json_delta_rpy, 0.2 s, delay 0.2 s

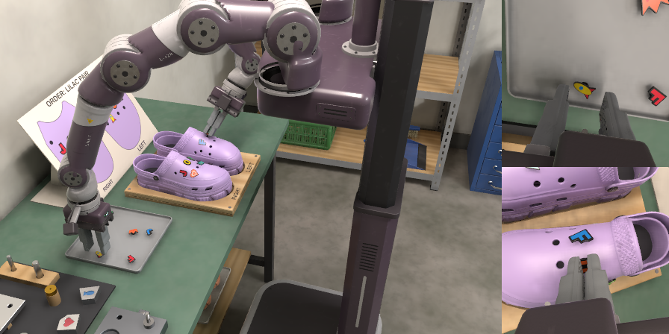R 350 -74 120, 39 47 -80, 91 -5 42, 6. L 463 372 43, -1 0 -100, -100 -4 1, 33. Base. Camera -174 1099 903, 26 -77 -58, -95 -31 -1

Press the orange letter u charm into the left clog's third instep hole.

{"right": {"position": {"x": 1.9, "y": 0.0, "z": -0.7}, "rotation": {"roll": -0.3, "pitch": 5.2, "yaw": 1.2}, "grip": 0.08}}
